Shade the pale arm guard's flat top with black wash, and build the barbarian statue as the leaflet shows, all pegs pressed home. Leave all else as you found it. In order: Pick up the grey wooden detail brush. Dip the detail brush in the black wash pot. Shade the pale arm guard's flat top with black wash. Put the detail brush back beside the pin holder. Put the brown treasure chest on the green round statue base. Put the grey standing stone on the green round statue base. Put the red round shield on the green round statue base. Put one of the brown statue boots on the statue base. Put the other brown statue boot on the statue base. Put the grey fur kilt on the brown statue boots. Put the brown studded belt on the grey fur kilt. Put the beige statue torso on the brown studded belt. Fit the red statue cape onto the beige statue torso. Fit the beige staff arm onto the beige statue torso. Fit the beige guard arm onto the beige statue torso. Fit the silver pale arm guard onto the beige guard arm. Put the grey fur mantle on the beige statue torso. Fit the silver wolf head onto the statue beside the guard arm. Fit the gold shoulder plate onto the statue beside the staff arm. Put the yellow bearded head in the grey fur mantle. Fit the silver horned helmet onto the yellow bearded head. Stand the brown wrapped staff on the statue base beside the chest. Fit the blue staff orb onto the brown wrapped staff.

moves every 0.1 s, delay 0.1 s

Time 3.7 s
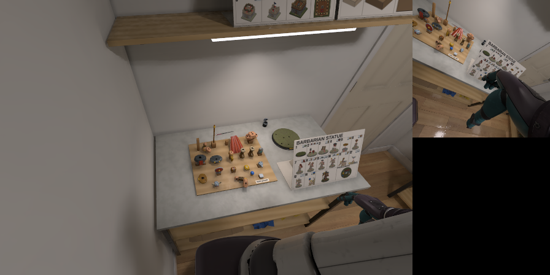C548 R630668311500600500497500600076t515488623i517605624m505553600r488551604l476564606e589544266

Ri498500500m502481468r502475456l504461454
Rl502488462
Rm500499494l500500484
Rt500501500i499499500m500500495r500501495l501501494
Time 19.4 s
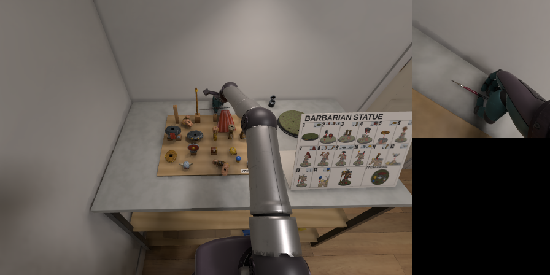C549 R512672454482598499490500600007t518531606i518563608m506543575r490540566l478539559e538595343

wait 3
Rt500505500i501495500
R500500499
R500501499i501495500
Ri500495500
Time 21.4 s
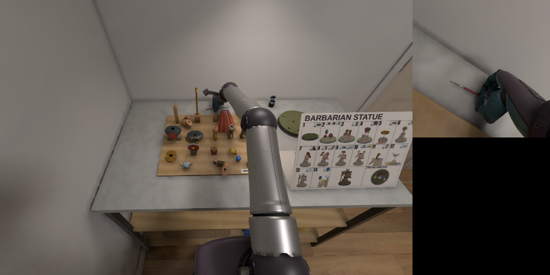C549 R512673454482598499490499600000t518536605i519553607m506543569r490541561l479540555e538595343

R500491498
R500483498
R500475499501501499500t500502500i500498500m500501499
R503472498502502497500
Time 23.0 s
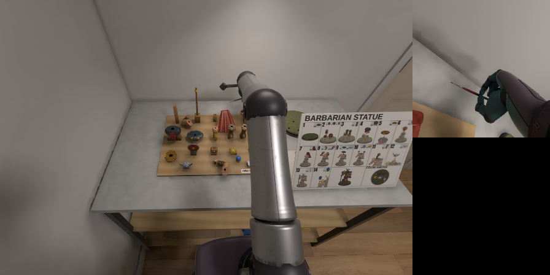C549 R558649450528595512509485598000t518537606i519553608m506544568r490541561l479540555e534573333

R565482495503509483500
R564481495503509482500
R564482495503509482500
R564482495502508482500
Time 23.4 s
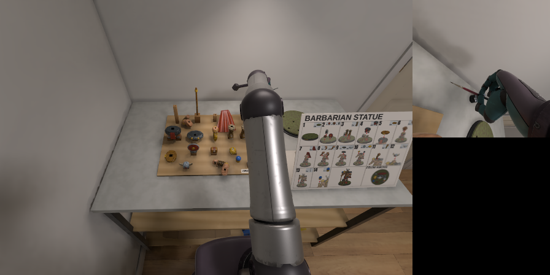C549 R578643449545589511515480597000t518537606i519553608m506544568r490541561l479540555e532574334

R564482495502508482500
R564482496501508482500
R560484496501508483500
R552486497501507485500
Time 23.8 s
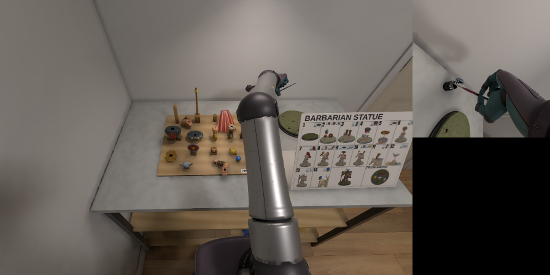C549 R602637447565576507519475595000t518537606i519553608m506544568r490541561l479540555e533580337

R541491498501505488500
R524503501500504490500
R509514503500503492500
R498520505500502495500
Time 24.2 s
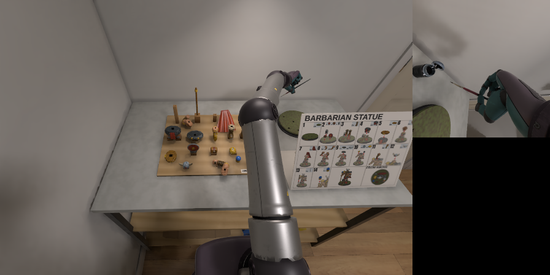C549 R613635447573568504521472594000t518537606i519553608m506544568r490541561l479540555e533587340

R493518505
R494513504
R495508502
hold
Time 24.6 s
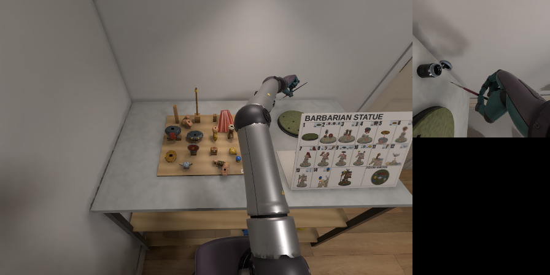C549 R611641449575566503522471593000t518537606i519553608m506544568r490541561l479540555e532592342

R499501500
R500500499
hold
hold
hold
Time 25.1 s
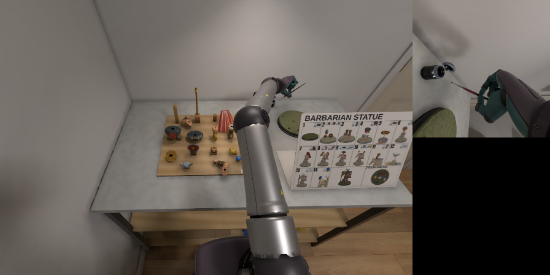C549 R611642449575566503521471593000t518537606i519553608m506544568r490541561l479540555e532593342

R498501500501500501500
R496503501501500503500
R493506502501499504500
R491509503501499505500
R491511504
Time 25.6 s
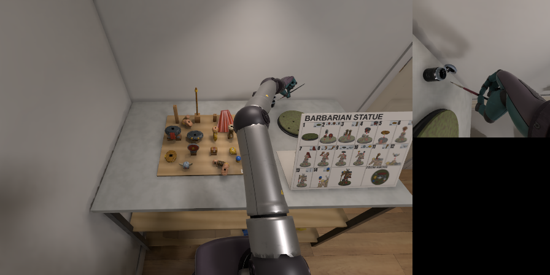C549 R609644450573568504522471593000t518537606i519553608m506544568r490541561l479540555e532593342

R491513505
R492514505
R492513505
R493512504
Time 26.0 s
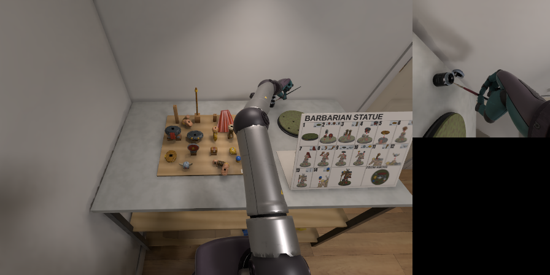C549 R606649452572570504522471593000t518537606i519553608m506544568r490541561l479540555e532596343

R493511504
R495508503
R497505501
R499502500
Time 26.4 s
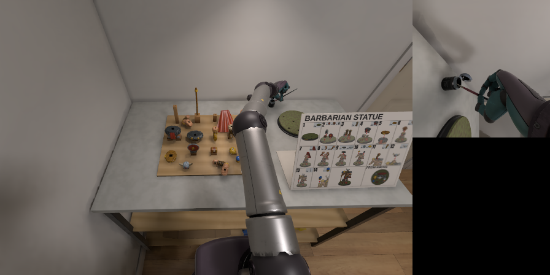C549 R604652453572570504522471593000t518537606i519553608m506544568r490541561l479540555e532600344

R500499499
R503495497i500498499
R506489494
R510482491
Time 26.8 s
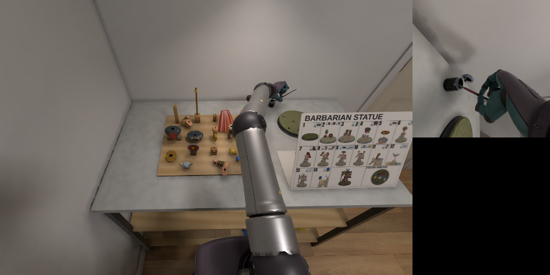C549 R604652453572570504522471593000t518537606i519553608m506544568r490541561l479540555e532599344

R512476489
R513473488500502500500
R511471488500503501500
R504475484499505501500
